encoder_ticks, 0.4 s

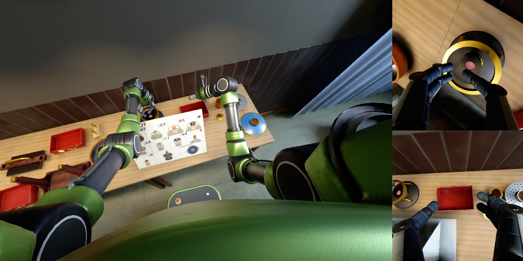R joints 2 10 108 45 -90 79, 622 -151 243, 57 7 -82, 12 -99 0, 71, tips 0 -45 145, 12 44 146, -12 44 146. L joints -4 37 50 18 -76 120, 676 183 98, -16 28 -95, 46 -83 -32, 17, tips 0 17 145, 12 -16 146, -12 -16 146. Torso joints 722. Base. Camera 96 -14 907, 43 -10 -90, -22 -98 0
2072,2158,3279,2556,1022,2951,71,0,-45,145,12,44,146,-12,44,146,2001,2473,2614,2254,1186,3417,17,0,17,145,12,-16,146,-12,-16,146,722,0,0,2048

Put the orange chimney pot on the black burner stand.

2072,2159,3279,2556,1023,2951,72,0,-45,145,12,44,146,-12,44,146,2001,2469,2640,2252,1162,3426,16,0,17,145,12,-17,146,-12,-16,147,722,0,0,2048
